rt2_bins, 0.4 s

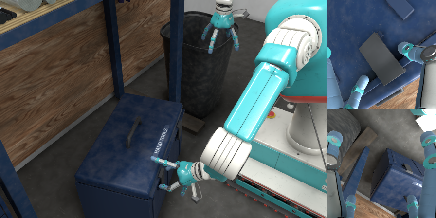R 418 14 536, 0 0 -100, 0 100 0, 126, tips 0 -73 123, 72 0 123, 0 72 123, -72 0 123. L 350 475 245, 79 25 -57, -30 95 0, 64, tips 0 39 123, 96 0 109, 0 -38 123, -96 0 109. Camera -50 1055 1188, 43 -61 -66, -82 -57 0

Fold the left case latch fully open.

0 128 128 128 128 128 128 0 128 128 128 128 128 128 128 128 128 128 128 128 136 130 125 129 126 128 125 128 128 128 128 128 128 128 128 128 128 128 128
